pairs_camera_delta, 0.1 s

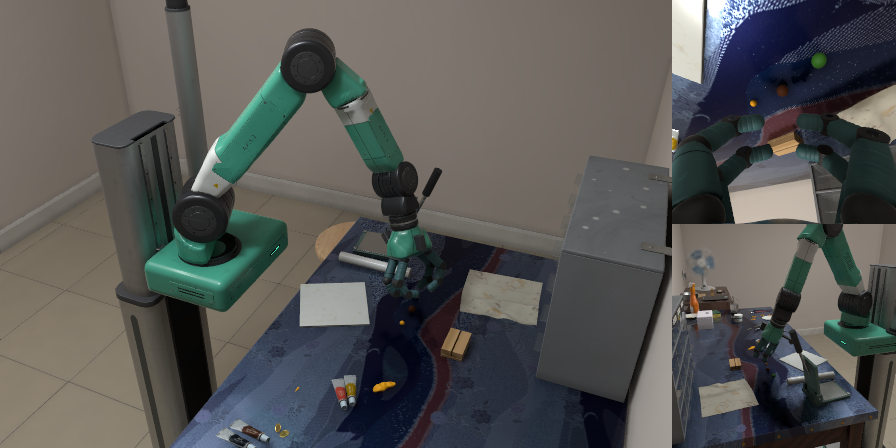R 177 150 1393, 22 96 18, 84 -28 46, 31, tips 18 -26 131, 18 21 130, -18 21 130, -18 -21 130. Camera 915, -1 -85 -52

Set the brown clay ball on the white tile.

position x=+0 y=+7 z=+4 rotation rx=-0.1 ry=+0.1 rz=-0.1 grip=-9 thumb thumb_x=+0 thumb_y=+7 thumb_z=-3 index index_x=+0 index_y=-6 index_z=-2 middle middle_x=+0 middle_y=-6 middle_z=-2 ring ring_x=+0 ring_y=+6 ring_z=-2
